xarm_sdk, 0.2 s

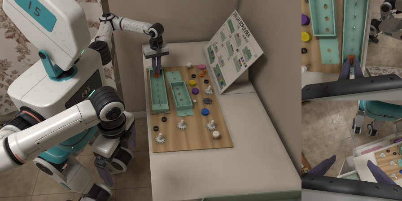R 400 -184 284, 0 0 -100, 0 100 0, 128. L 215 490 48, 0 -1 -100, -75 -66 0, 13. Base. Camera 641 -458 926, -30 61 -73, 91 42 -2
right.set_servo_cartesian([399.9, -183.7, 284.2, 179.9, 0.0, 179.9])
right.set_gripper_position(850)
left.set_servo_cartesian([215.0, 490.3, 48.3, 179.8, -0.3, -48.8])
left.set_gripper_position(87)
base.move(0.0, 0.0, 0.0)

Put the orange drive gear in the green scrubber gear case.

right.set_servo_cartesian([400.2, -183.7, 284.2, 179.9, 0.0, 179.9])
left.set_servo_cartesian([215.9, 490.0, 43.7, 179.9, -0.4, -48.9])
left.set_gripper_position(3)
base.move(-0.1, 0.0, 0.0)
